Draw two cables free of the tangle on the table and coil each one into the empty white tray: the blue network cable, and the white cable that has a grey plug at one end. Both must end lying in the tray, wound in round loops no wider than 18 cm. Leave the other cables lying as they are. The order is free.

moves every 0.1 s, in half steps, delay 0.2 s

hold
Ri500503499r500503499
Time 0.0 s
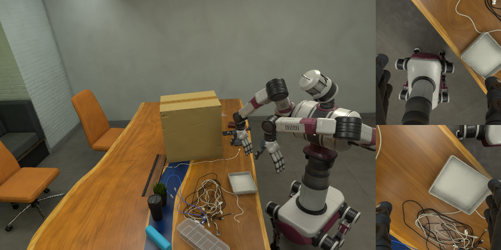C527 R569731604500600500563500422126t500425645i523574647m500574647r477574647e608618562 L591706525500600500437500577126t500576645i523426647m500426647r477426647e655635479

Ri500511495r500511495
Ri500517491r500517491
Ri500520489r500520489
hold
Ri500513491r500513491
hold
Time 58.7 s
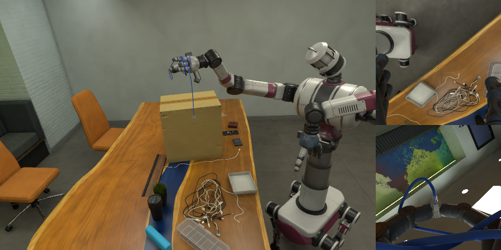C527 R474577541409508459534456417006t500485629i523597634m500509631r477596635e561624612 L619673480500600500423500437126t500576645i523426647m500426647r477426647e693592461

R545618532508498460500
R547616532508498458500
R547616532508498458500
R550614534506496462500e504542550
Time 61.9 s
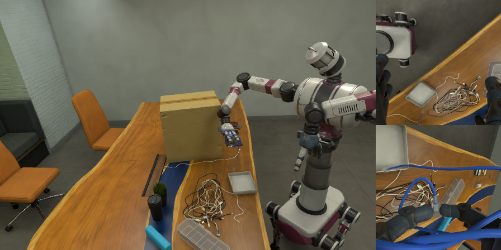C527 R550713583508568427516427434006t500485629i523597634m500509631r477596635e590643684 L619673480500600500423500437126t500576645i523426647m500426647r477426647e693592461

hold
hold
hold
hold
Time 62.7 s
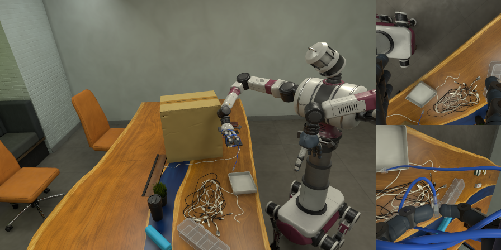C527 R550713583508568427516427434006t500485629i523597634m500509631r477596635e590643684 L619673480500600500423500437126t500576645i523426647m500426647r477426647e693592461

hold
hold
hold
hold
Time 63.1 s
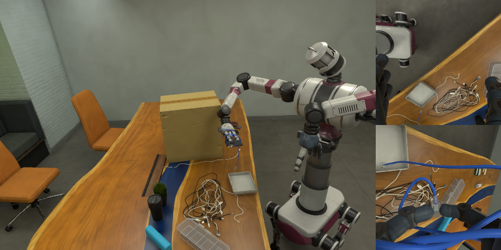C527 R550713583508568427516427434006t500485629i523597634m500509631r477596635e590643684 L619673480500600500423500437126t500576645i523426647m500426647r477426647e693592461

hold
hold
hold
hold
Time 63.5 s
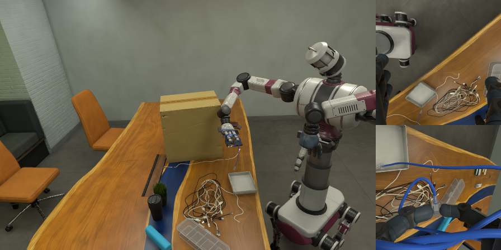C527 R550713583508568427516427434006t500485629i523597634m500509631r477596635e590643684 L619673480500600500423500437126t500576645i523426647m500426647r477426647e693592461

hold
hold
hold
hold
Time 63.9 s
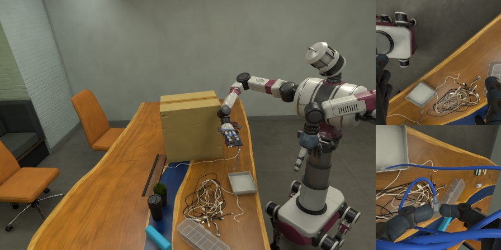C527 R550713583508568427516427434006t500485629i523597634m500509631r477596635e590643684 L619673480500600500423500437126t500576645i523426647m500426647r477426647e693592461

hold
hold
hold
hold
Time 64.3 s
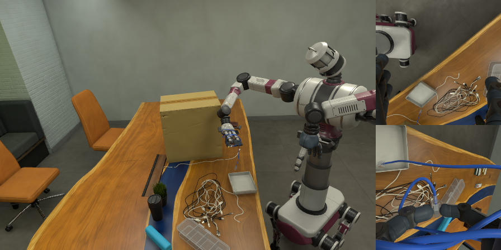C527 R550713583508568427516427434006t500485629i523597634m500509631r477596635e590643684 L619673480500600500423500437126t500576645i523426647m500426647r477426647e693592461

hold
hold
hold
hold
